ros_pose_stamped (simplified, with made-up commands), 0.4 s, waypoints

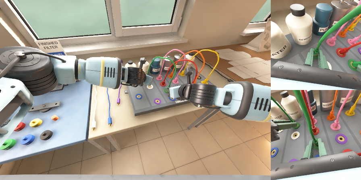R 577 -195 61, 74 19 -64, 25 -97 1, 16. L 667 -72 57, 67 -38 -64, -52 -85 -4, 16. Base. Head 0 48. Camera 220 1 439, 67 0 -74, 0 -100 0
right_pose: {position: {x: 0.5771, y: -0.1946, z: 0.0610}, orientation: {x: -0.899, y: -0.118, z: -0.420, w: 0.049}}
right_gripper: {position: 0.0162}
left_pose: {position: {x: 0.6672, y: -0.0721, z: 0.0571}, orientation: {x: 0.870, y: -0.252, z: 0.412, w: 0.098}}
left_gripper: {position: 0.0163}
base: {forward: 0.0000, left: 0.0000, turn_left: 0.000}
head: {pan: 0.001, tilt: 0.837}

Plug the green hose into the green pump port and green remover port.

right_pose: {position: {x: 0.5773, y: -0.1961, z: 0.0333}, orientation: {x: -0.911, y: -0.118, z: -0.391, w: 0.049}}
right_gripper: {position: 0.0000}
left_pose: {position: {x: 0.6661, y: -0.0705, z: 0.0311}, orientation: {x: 0.881, y: -0.254, z: 0.388, w: 0.093}}
left_gripper: {position: 0.0002}
base: {forward: 0.0002, left: 0.0000, turn_left: 0.000}
head: {pan: 0.002, tilt: 0.835}
